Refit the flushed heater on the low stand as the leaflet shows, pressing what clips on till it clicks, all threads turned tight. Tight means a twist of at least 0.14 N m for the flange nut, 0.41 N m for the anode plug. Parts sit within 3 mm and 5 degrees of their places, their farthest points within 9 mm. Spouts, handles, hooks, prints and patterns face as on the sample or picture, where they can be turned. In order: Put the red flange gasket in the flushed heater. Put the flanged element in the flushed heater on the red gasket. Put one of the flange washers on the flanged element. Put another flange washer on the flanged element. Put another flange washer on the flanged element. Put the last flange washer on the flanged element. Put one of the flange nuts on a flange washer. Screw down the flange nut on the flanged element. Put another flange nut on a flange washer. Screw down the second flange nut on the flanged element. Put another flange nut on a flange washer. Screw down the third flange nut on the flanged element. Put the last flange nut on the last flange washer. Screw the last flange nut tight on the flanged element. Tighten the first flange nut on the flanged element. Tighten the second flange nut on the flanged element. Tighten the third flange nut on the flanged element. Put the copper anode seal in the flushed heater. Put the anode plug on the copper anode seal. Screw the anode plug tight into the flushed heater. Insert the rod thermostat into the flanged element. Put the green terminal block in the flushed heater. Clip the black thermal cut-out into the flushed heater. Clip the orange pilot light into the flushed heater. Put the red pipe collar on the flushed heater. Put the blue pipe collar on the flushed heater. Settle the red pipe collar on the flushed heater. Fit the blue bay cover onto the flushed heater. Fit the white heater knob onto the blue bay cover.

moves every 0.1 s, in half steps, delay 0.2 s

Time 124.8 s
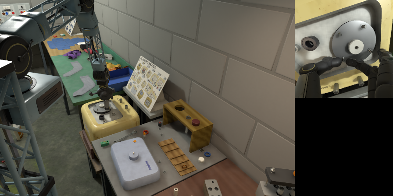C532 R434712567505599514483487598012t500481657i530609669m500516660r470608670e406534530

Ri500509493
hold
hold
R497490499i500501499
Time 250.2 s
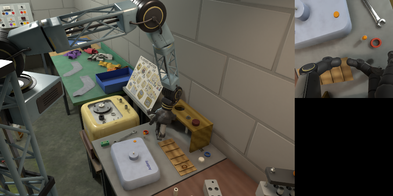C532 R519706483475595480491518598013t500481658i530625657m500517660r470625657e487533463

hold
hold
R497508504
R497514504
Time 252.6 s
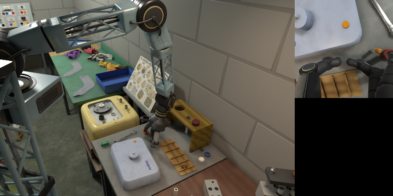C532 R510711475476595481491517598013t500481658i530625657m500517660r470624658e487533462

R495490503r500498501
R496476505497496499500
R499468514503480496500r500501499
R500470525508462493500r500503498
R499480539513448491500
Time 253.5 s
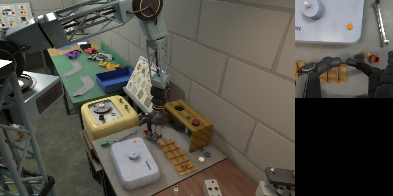C532 R511703481487598484459510591013t500481658i530625657m500517660r470624657e482523466

R503512555521436500500
R503514555521436500500
R503516555522438502500
R503518555521438505500
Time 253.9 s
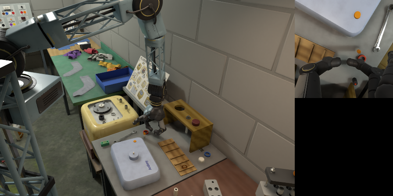C532 R513704493495600494422500563013t500481658i530625657m500517660r470624658e483524464

R504524548518442508500
R503528539516450509500
R502528529513460507500
R498526517507474505500
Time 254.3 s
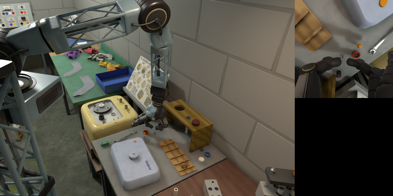C532 R515707503491599505403490522013t500481658i530625657m500517660r470623658e491532452

R494524510504486503500
R492518507502494499500
hold
hold
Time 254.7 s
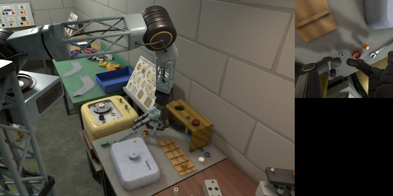C532 R516712506484598509401484501013t500481658i530625657m500517660r470623658e496543442

hold
R496514505499504498500
R496522505499506498500
R496528505499508498500
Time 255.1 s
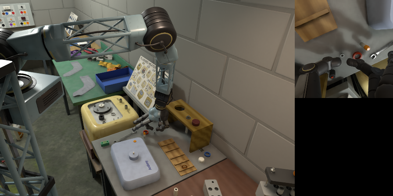C532 R515712506485598509401485500013t500481658i530625657m500517660r470623658e496544442

R496526505499506498500
R496522505
R497516506
hold
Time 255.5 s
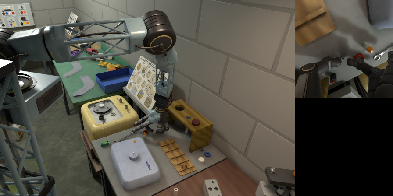C532 R515717506485598510401485505013t500481658i530625657m500517660r470623658e496547443

hold
R494504506t500501501m500498500
Rt500504501m500495500
hold
Rt500504500m500495500
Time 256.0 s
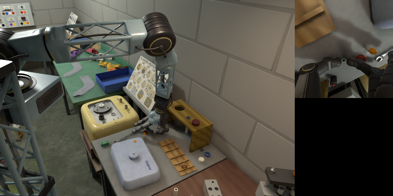C532 R515718506485598510401485506013t500482657i530625657m500517660r470623658e496548444

Rt500504500m500495500
Rt500500499i500500501m500498499r500501499
Rt500502498i500497503m500495497r500499501
Ri500493506m500494496r500494505
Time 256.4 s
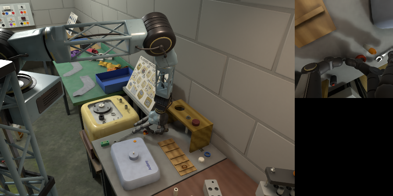C532 R515718506485598510401485506005t500485659i530625657m500513661r470623658e496548444

Ri500493506r500491508
Rt500503498i500492506r500491507
Ri500492506r500492506
Ri500492506r500494504
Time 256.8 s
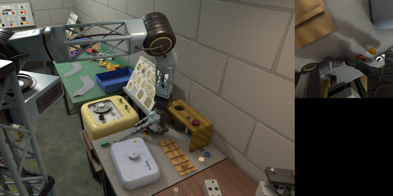C532 R515718506485598510401485506006t500484658i530619662m500513660r470617664e496548444

Ri500492505r500497502
Ri500492505
Ri500492505
Ri500492505
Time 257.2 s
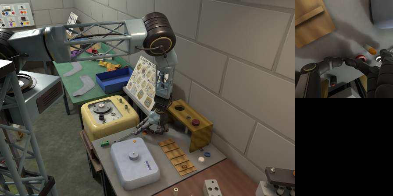C532 R515718506485598510401485506006t500484658i530609669m500513660r470606672e496548444

Ri500492505
R495502507
R493490508499498498500
R488474511499494498500
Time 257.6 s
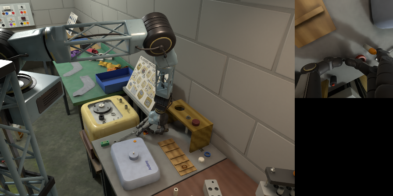C532 R515718506485598510401485506006t500484658i530600674m500513660r470606672e496548444

R465464531499486498500e514540456
R437462551497476499500i500501499e510538476
R412470572497468499500e504540500
R399476581499464498500e501542518
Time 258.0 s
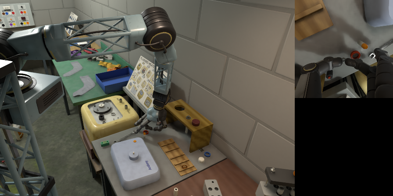C532 R511712509485598509401485499006t500484658i530598676m500513660r470606672e495544444

R391482585500462500500i500498500
R390486586500462500500
R389488584497462499500i500497501
R391488583499462498500
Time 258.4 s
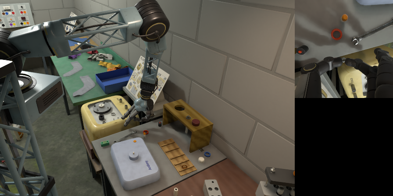C532 R491706524483598505405485474006t500484658i530597675m500513660r470606672e490539458

R389486584500462500500
R391486583500462500500
R391488583499464498500e498550517
R391490583499464498500
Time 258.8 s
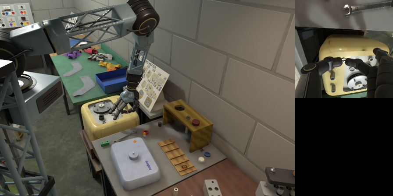C532 R469703541482598500415485449006t500484658i530595676m500513660r470606672e481539475

R393494579500464500500
R398498577500466500500
R412508564500470500500
R428516551500476500500
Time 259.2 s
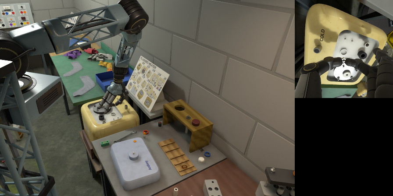C532 R447700557483598495432485429006t500484658i530595676m500513660r470606672e471543491

R457524533500484500500
R479528516500492500500
R493522504
hold
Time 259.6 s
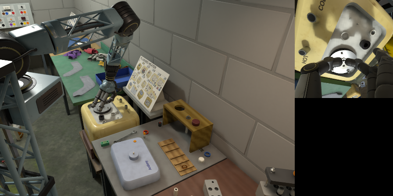C532 R435703567484598492444485419006t500484658i530595676m500513660r470606672e462549502

hold
hold
R496504502
hold
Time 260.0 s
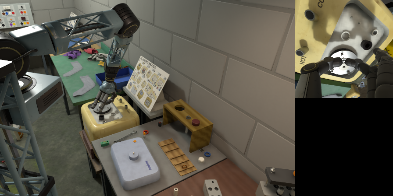C532 R434705567484598493444485419006t500484658i530595676m500513660r470606672e461551502

hold
R497506499
hold
R496506500499498498500
R496504502
hold
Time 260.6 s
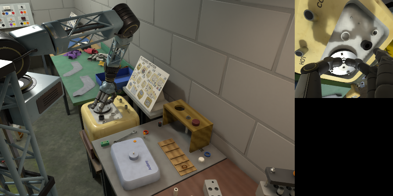C532 R434705567484598493444485419006t500484658i530595676m500513660r470606672e462551502

R498506501
R496512502e555530447
R496518502
R496524502
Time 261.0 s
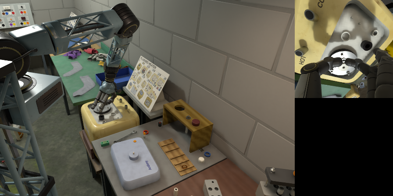C532 R434705567484599493445485418006t500484658i530595676m500513660r470606672e461551503

R497524504501500497500
R496524502
R496520502
R496518502
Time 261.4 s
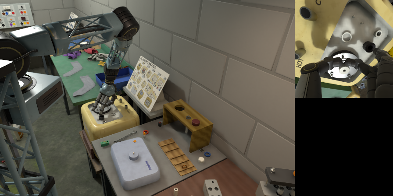C532 R434709567485599493444486418006t500484658i530595676m500513660r470606672e461554503

R496514502t500501499m500497498r500501499
Rt500501500m500499500r500501500
Rt500499500m500501500r500501500
hold
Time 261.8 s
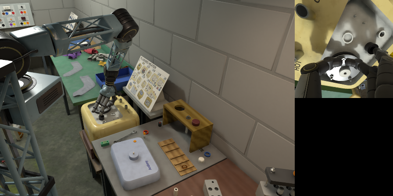C532 R434712567485599493444486418006t500484658i530595676m500513660r470604673e460556504

Rt500498500m500502500
Rt500497500i500508496m500503500r500505497
Rt500498500i500516491m500503500r500512491
Ri500517490r500509493
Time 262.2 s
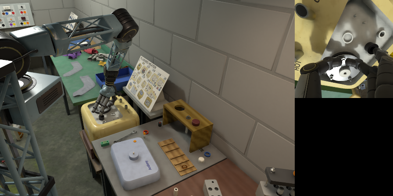C532 R434712567485599493444486418008t500483658i530595676m500514660r470605672e460556504

Ri500516490r500512490
Ri500513491r500510491
Ri500510492r500509493
Ri500508494
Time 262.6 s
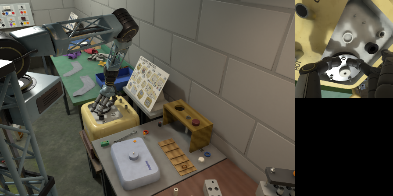C532 R434712567485599493444486418012t500481658i530614665m500516660r470617663e460556504

Ri500505496r500502498
R496504502500500496500
R496508502504502486500
R496510500506502481500r500501499
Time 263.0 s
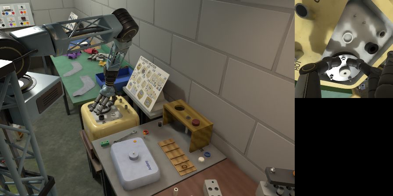C532 R434712567486599493444486418012t500481658i530624657m500517660r470624658e460556504

R496510500506500481500
R499508494504500486500
R508506482
R515504485
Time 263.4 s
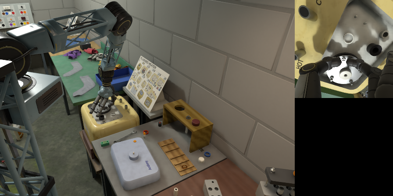C532 R434713567497600497443496418012t500481658i530624657m500517660r470624657e453550510

R521504500
R503504521
R471504534
R451504527
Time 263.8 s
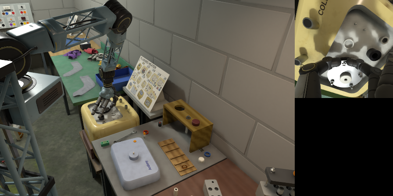C532 R438713566498600498442497418012t500481658i530624657m500517660r470624657e452548510

R450504509e542512468
R484506484m500498499
R523504467
R543504474
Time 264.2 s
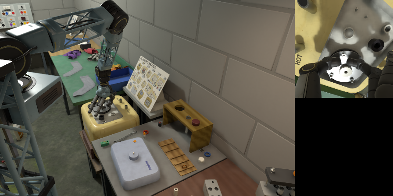C532 R430713569498600498443497418013t500481658i530624657m500517660r470624657e448550513

R539506492
R510506518
R471504534
R451504527
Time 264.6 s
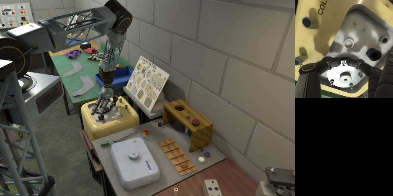C532 R438713566498600498443497418013t500481658i530624657m500517660r470624657e452548510

R453504510
R485506485m500498500
R523504467e586504432
R542502472
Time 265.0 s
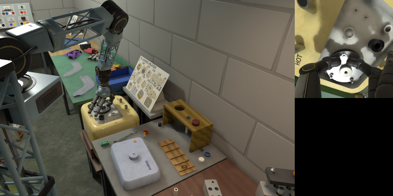C532 R431713569498600498443497418013t500481658i530624657m500517660r470624657e448550513

R539506492
R508506518
R469504535
R451504527
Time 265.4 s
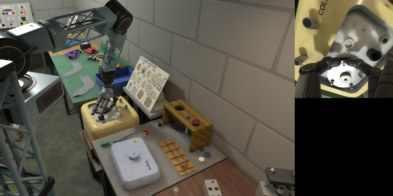C532 R438713566498600498443497418012t500481658i530624657m500516660r470624657e453549510

R455504509
R486506483
R521504468
R543504474
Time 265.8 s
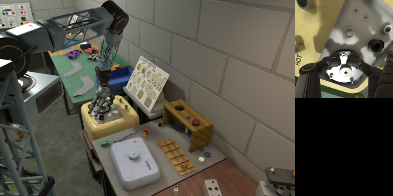C532 R431713569498600498443497418013t500481658i530624657m500517660r470624657e448550513

R539506492
R508506518
R469504535e549530461
R451504527
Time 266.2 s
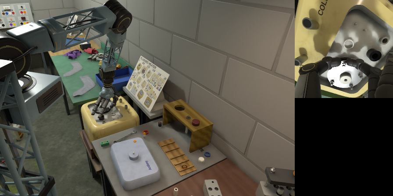C532 R438713565498600498443497418013t500481658i530624657m500516660r470624657e452548510

R455504509
R485506485
R521504468
R542502472
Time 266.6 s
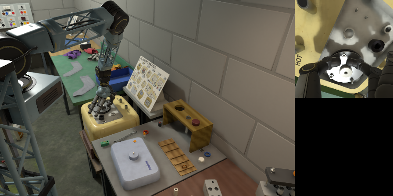C532 R431713569498600498443497418013t500481658i530624657m500517660r470624657e449550513

R539506492
R508506518
R469506535
R451504527
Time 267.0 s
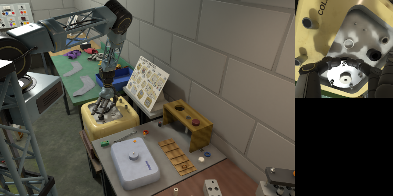C532 R438713565498600498443497418013t500481658i530624657m500516660r470624657e452548510

R455504509
R487506484
R523504467e586504432
R542502472
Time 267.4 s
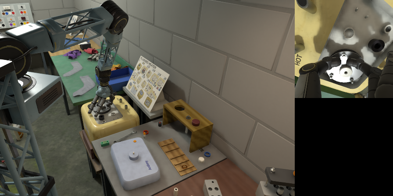C532 R431713569498600498443497418013t500481658i530624657m500517660r470624657e448550513

R537506493
R508506518
R469504535
R451504527
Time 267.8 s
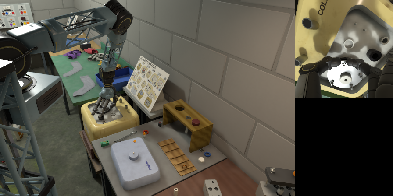C532 R438713566498600498443497418013t500481658i530624657m500516660r470624657e453549510

R453504510
R484506484
R523504467
R545504473
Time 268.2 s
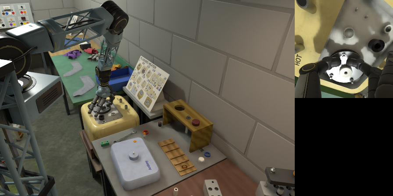C532 R430714569498600498443497418013t500481658i530624657m500517660r470624657e448550513

R539506492
R508506518
R469504535e551532460
R456504531e542526468
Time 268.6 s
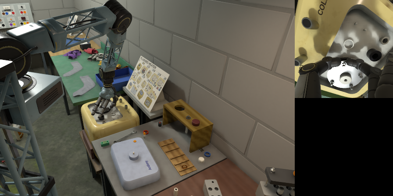C532 R438713565498600498442497418013t500481658i530624657m500516660r470624657e452548510

R471504523
R491506509
hold
hold
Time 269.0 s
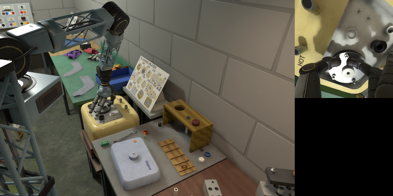C532 R433714570499600498442497418013t500481658i530624657m500517660r470624657e449551512

hold
hold
R497504499
hold
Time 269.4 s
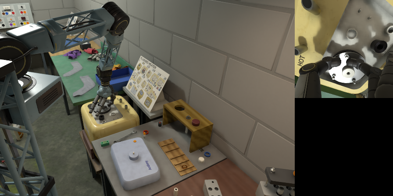C532 R433713570498600498443497418012t500481658i530624657m500516660r470624657e449551513

R496504500
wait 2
R486506492
R481506483
R503504473
